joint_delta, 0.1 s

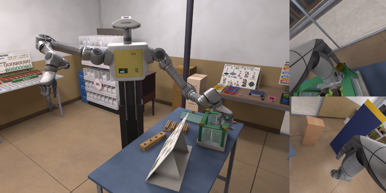R joints 51 109 -60 136 60 -54 72, 521 -453 440, 0 0 -100, 98 -21 0, 21, tips 14 24 134, 17 77 136, 7 47 80, -11 43 71. L joints 10 38 2 96 4 -90 66, 550 606 184, 0 -1 -100, -42 -91 1, 17, tips 15 -27 134, 16 -74 136, 7 -47 80, -11 -44 71. Torso joints 898. Base. Camera 1614 -1 851, -93 7 -37, 9 100 -2

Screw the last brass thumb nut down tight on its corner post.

R500501500500500501500499t500500500i500500500m500500500r500500500 L569450506424398380646499t500500500i500500500m500500500r500500500 B500500500
